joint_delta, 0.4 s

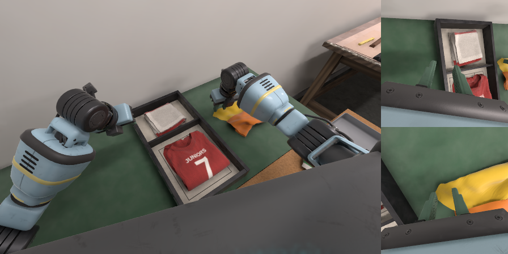R joints 63 26 -39 66 40 -82 16, 620 -286 841, 24 2 -97, 7 -100 -1, 32. L joints 54 18 -40 108 27 -95 49, 531 89 957, 49 -19 -85, -3 -98 20, 36. Torso joints 483. Base. Head -15 52. Camera 130 -20 1398, 59 -16 -79, -26 -97 0

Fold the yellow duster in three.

R507481494457501470514502
